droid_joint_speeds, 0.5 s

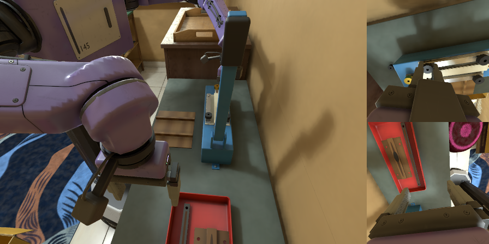R joints 126 64 48 107 -51 -92 -43, 482 -328 196, 0 0 -100, -96 -29 0, 94. L joints 90 43 74 99 -66 -88 77, 509 176 101, 0 0 -100, -8 -100 0, 24. Torso joints 771. Base. Camera 624 -451 524, -32 67 -67, 91 40 -4

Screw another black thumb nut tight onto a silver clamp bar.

[-0.01, 0.00, 0.00, 0.00, -0.01, 0.01, 0.00, 0.00, -0.19, 0.02, 0.23, -0.01, -0.05, -0.15, -1.97, 1.00, 0.003, 0.000, 0.000, 0.000]
